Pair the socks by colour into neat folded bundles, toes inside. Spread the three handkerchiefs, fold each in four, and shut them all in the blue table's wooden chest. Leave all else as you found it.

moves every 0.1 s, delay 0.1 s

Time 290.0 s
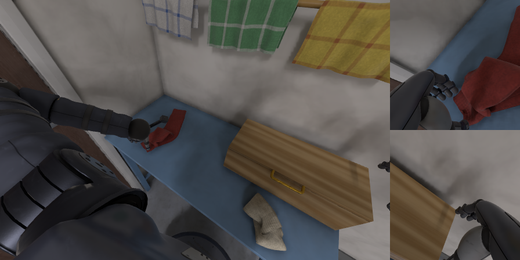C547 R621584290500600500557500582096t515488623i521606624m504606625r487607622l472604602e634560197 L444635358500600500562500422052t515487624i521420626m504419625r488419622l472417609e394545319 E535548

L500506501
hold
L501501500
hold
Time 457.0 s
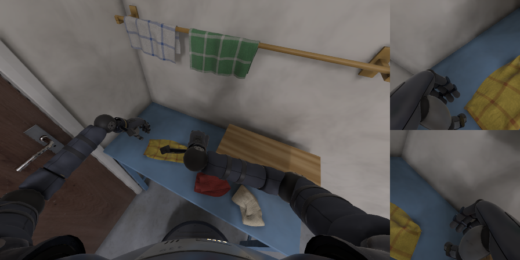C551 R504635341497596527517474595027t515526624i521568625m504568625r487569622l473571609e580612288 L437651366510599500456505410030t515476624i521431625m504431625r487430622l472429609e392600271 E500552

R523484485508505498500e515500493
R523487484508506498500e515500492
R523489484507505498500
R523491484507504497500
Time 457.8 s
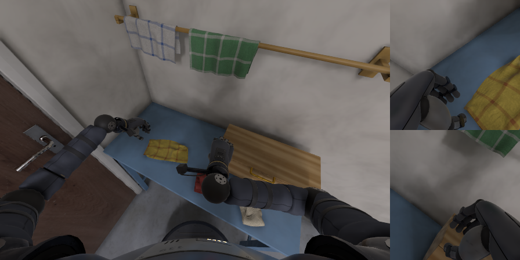C551 R526625327508587548527451583027t515525624i521568625m504568625r487569622l473571609e594616272 L437651366510599500456505410030t515476624i521431625m504431625r487430622l472429609e392600271 E500552

R524502483508503497500e515507459
R524503483509503497500e516504458
R524504483509503497500e516501457
R524505483508503496500e517497461
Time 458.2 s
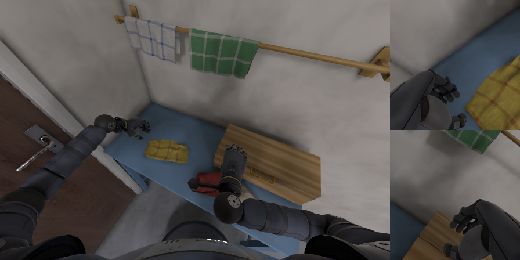C551 R537625320514580559529440575027t515525624i521568625m504568625r487569622l473571609e601618253 L437651366510599500456505410030t515476624i521431625m504431625r487430622l472429609e392600271 E500552

R524506482508503496500e519491472
R524508482509503496500e520487480
R524510482509503496500e520486483
R525511482509503496500e518487485
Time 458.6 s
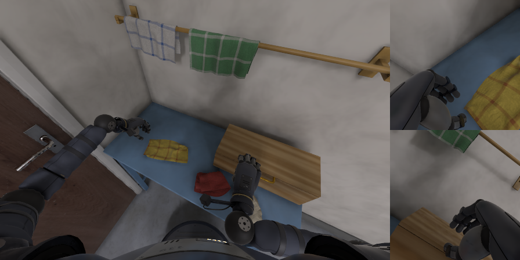C551 R547627314521571567528430566027t515525624i521568625m504568625r487569622l473571609e608614245 L437650367510599500456505410030t515476624i521431625m504431625r487430622l472429609e392600271 E500552

R525512481509503496500e515488480
R525514481509503496500e511489476
R524516482508503496500e509490480
R519514485507502497500e505493484
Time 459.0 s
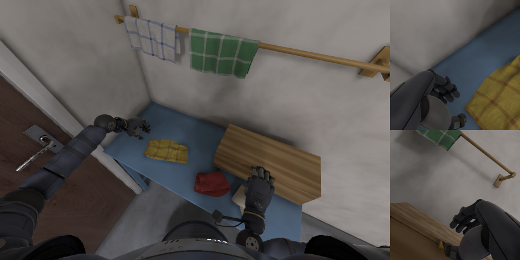C551 R559633305528559576526419553027t515525624i521568625m504568625r487569622l473571609e616607234 L437650366510599500456505410030t515476624i521431625m504431625r487430622l472429609e392600271 E500552

R514510490505502497500e501496484
R507506495e499498490
Re499500497
R500500500500500500500
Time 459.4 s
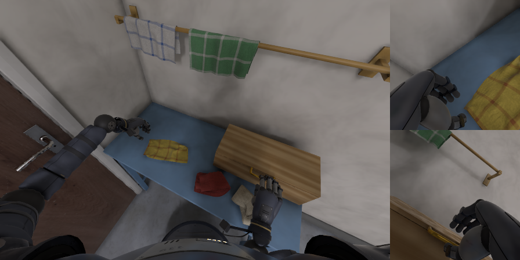C551 R565637301532553579524415547027t515525624i521568625m504568625r487569622l473571609e617606230 L437651366510600500456505410030t515476624i521431625m504431625r487430622l472429609e392600271 E500552

hold
R500500500
R500502501
R500503504
R501504507
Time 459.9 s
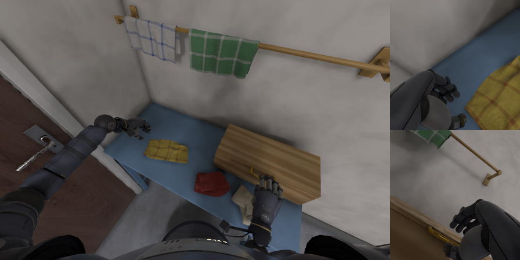C551 R565637301532553579524415547027t515525624i521568625m504568625r487569622l473571609e616607230 L437651366510599500456505410030t515476624i521431625m504431625r487430622l472429609e392600271 E500552

R502506508
R503507509
R503507509
R502506509
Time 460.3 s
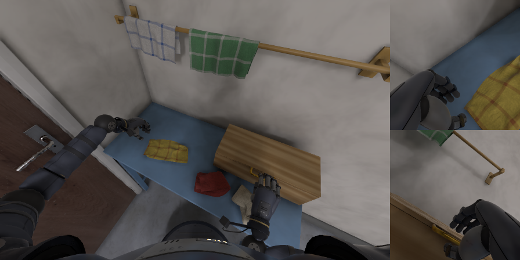C551 R566640305532553579524415547027t515525624i521568625m504568625r487569622l473571609e616607232 L437651366510599500456505410030t515476624i521431625m504431625r487430622l472429609e392600271 E500552

R502506509
R501505507
R501504505
hold
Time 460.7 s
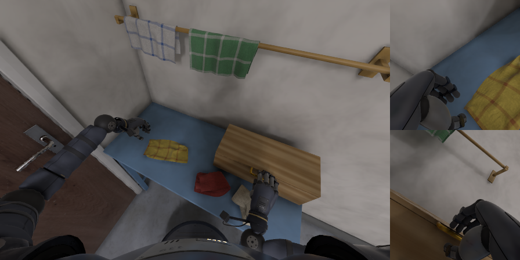C551 R566643308532553579524415547027t515525624i521568625m504568625r487569622l473571609e615608233 L437651366510600500456505410030t515476624i521431625m504431625r487430622l472429609e392600271 E500552

hold
hold
Rt500504500i500496500m500495500r500494500l500495500
hold
Rt500504500i500496500m500495500r500494500l500495500
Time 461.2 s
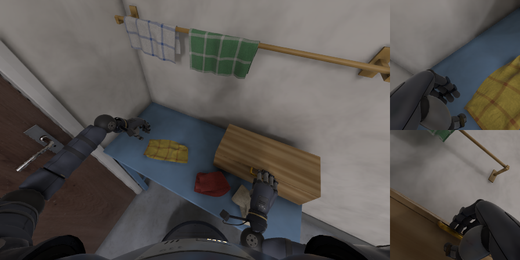C551 R566643309532553579524415547021t515528624i521565625m504564625r487565622l472568609e615608233 L437651366510599500456505410030t515476624i521431625m504431625r487430622l472429609e392600271 E500552

Rt500504500i500496500m500495500r500494499l500495500
Ri500496500m500495500r500494500l500495500
Rt500503500i500496500m500495500r500494500l500495500
Rt500504500i500496500m500495500r500495500l500495500
